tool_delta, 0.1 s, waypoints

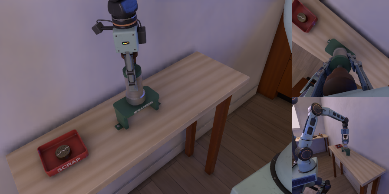R -73 432 563, 0 100 0, -1 0 100, 52. Base. Camera 597, -5 67 74, 100 8 0

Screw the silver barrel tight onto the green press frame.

R501499500500500556490 B500501500
